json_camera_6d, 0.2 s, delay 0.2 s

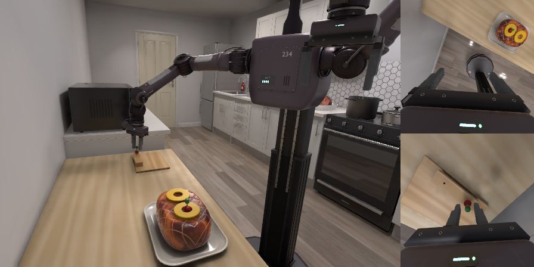R -343 73 1215, -10 95 29, -92 -20 34, 31. L 281 -108 472, -3 96 27, -70 -21 69, 110. Base. Camera 490, 3 -96 -27
{"right": {"position": [-0.343, 0.073, 1.215], "rotation": [-0.384, 0.230, -0.894, -0.918, -0.196, 0.344], "gripper": 0.031}, "left": {"position": [0.281, -0.108, 0.472], "rotation": [-0.718, 0.164, -0.676, -0.695, -0.215, 0.686], "gripper": 0.110}, "base": [0.000, 0.000, 0.000]}

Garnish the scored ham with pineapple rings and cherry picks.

{"right": {"position": [-0.344, 0.073, 1.215], "rotation": [-0.384, 0.230, -0.894, -0.918, -0.196, 0.344], "gripper": 0.000}, "left": {"position": [0.281, -0.108, 0.472], "rotation": [-0.718, 0.164, -0.676, -0.695, -0.216, 0.686], "gripper": 0.110}, "base": [0.000, 0.000, 0.000]}
